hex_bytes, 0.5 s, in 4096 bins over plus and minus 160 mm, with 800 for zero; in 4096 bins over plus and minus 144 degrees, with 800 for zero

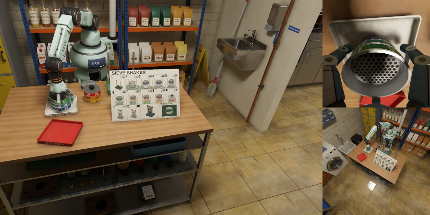R -549 840 1186, 0 100 0, 96 0 -27, 120, tips 0 -68 147, 59 34 147, -59 34 147. Base. Camera 879, 5 57 82, 100 -8 0

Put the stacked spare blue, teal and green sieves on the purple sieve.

8008008008008008004708008328007A97D27FF8597C47FE800800800
